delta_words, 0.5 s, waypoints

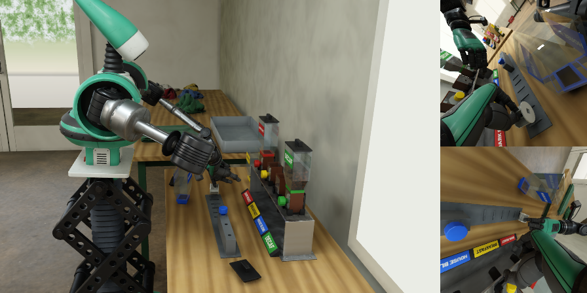R 63 584 1434, 81 55 18, -47 45 76, 28, tips 14 18 124, 15 77 125, 7 44 74, -10 40 66, -21 39 60. L -8 673 1608, 22 97 -5, -14 8 99, 0, tips 15 -39 124, 17 -51 126, 7 -44 69, -10 -40 61, -21 -39 56. Base. Camera 1484, 1 30 95, 100 -2 0

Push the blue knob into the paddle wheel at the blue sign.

R left 21 up 34 near 77 tipnear 8 ccw 4 tipleft 29 close 1t500499500i500500500m500500500r500500500l501500499 L right 89 up 116 near 85 tipaway 2 tipleft 1t501493498i501507497m500500497r499498497l500499497 B500500500
